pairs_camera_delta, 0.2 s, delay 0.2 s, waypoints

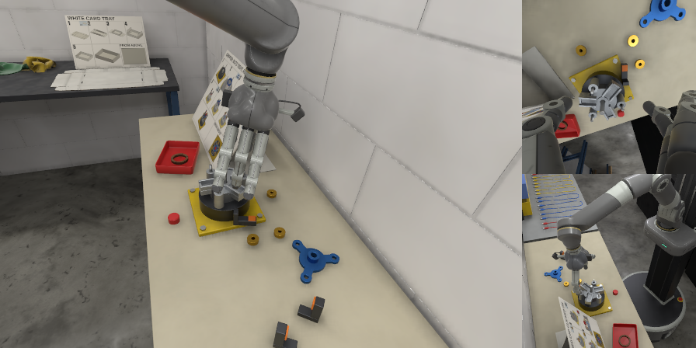R -41 -30 640, -20 79 57, -11 56 -82, 125, tips 0 -77 176, 30 121 160, 0 71 178, -30 125 156. Camera 523, 7 -80 -60

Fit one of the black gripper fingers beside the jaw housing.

position x=+30 y=+40 z=-2 rotation rx=+0.1 ry=-8.2 rz=+5.9 grip=-27 thumb thumb_x=+0 thumb_y=+11 thumb_z=+0 index index_x=+0 index_y=+3 index_z=-3 middle middle_x=+0 middle_y=-18 middle_z=+0 ring ring_x=+0 ring_y=-1 ring_z=+1
